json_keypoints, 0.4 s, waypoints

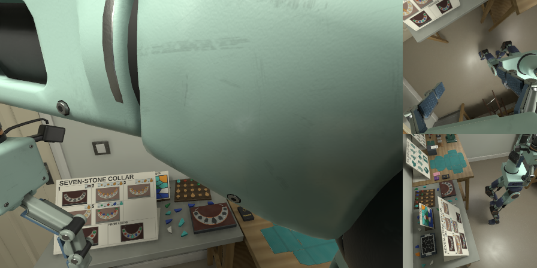R 162 374 1335, 0 0 -100, 0 -100 0, 138. Base. Head 1 21. Camera 13 137 1590, 93 2 -36, 2 -100 0
{"arm": {"points": [161.7, 373.7, 1454.8, 161.8, 452.8, 1334.8, 161.9, 294.8, 1334.8]}, "base": [0.0, 0.0, 0.000], "head": [0.018, 0.373]}

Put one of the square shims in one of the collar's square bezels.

{"arm": {"points": [162.0, 373.7, 1454.8, 162.1, 452.7, 1334.9, 162.1, 294.7, 1334.8]}, "base": [44.6, 63.1, 0.048]}
